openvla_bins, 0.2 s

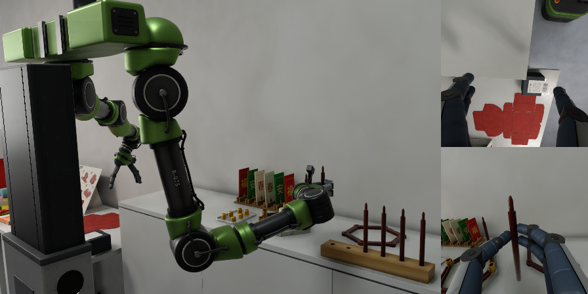R 322 122 1316, 56 -13 82, 83 5 -56, 6, tips 0 -12 145, 12 11 147, -12 11 147. L -447 169 1951, 3 99 14, -71 12 -70, 126, tips 0 75 145, 12 -74 147, -12 -74 147. Base. Camera 509, -3 -99 -14

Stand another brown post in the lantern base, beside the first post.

116 118 165 128 118 127 0 128 128 128 128 128 128 128 128 128 128 128 128 128 128 128 255 128 128 128 128 128 128 128 128 128 128 128 128
